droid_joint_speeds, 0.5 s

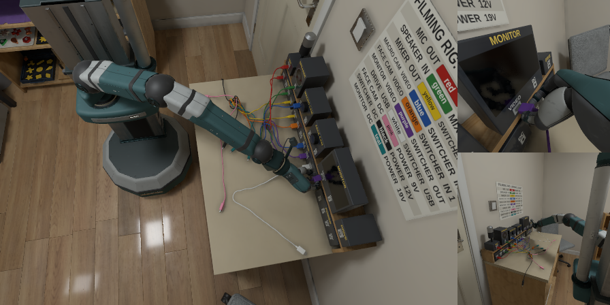R joints -54 63 50 4 66, 534 727 116, -10 80 -59, 99 13 1, 7, tips 16 32 124, 15 61 125, 7 45 62. Torso joints 506. Base. Camera 737 352 996, -37 10 -92, 17 98 4

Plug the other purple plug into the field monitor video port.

[-0.01, 0.00, -0.01, 0.00, 0.00, 1.00, 0.002, 0.009, -0.005, 0.002, -0.007, -0.006, 0.000, 0.000, 0.000, 0.000, 0.000, 0.000, 0.000]
